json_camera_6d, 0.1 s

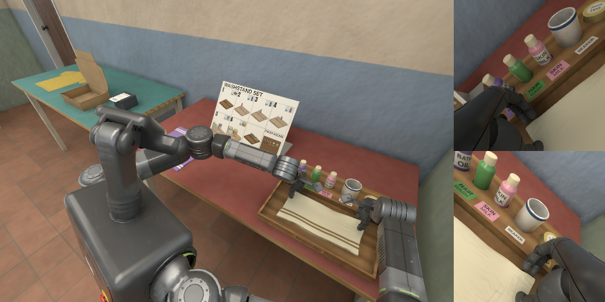R 454 240 732, 2 77 64, 50 -56 66, 32, tips 15 23 124, 24 70 126, 6 70 126, -10 40 66, -21 39 60. L 264 159 839, 2 77 64, -66 49 -57, 33, tips 15 -23 124, 23 -71 125, 6 -71 125, -10 -40 66, -21 -39 60. Base. Camera 707, -2 -77 -64
{"right": {"position": [0.454, 0.240, 0.732], "rotation": [-0.867, -0.305, 0.395, 0.498, -0.562, 0.660], "gripper": 0.032, "thumb": [0.015, 0.023, 0.124], "index": [0.024, 0.070, 0.126], "middle": [0.006, 0.070, 0.126], "ring": [-0.010, 0.040, 0.066], "little": [-0.021, 0.039, 0.060]}, "left": {"position": [0.264, 0.159, 0.839], "rotation": [0.753, 0.413, -0.513, -0.658, 0.492, -0.570], "gripper": 0.033, "thumb": [0.015, -0.023, 0.124], "index": [0.023, -0.071, 0.125], "middle": [0.006, -0.071, 0.125], "ring": [-0.010, -0.040, 0.066], "little": [-0.021, -0.039, 0.060]}, "base": [0.000, 0.000, 0.000]}

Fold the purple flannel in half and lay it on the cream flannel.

{"right": {"position": [0.435, 0.217, 0.719], "rotation": [-0.853, -0.321, 0.411, 0.521, -0.553, 0.650], "gripper": 0.043, "thumb": [0.015, 0.018, 0.124], "index": [0.024, 0.075, 0.125], "middle": [0.006, 0.077, 0.125], "ring": [-0.010, 0.040, 0.066], "little": [-0.021, 0.039, 0.060]}, "left": {"position": [0.253, 0.134, 0.830], "rotation": [0.735, 0.426, -0.527, -0.678, 0.480, -0.557], "gripper": 0.043, "thumb": [0.015, -0.018, 0.124], "index": [0.023, -0.076, 0.125], "middle": [0.006, -0.075, 0.125], "ring": [-0.010, -0.040, 0.065], "little": [-0.021, -0.039, 0.060]}, "base": [0.000, 0.000, 0.000]}
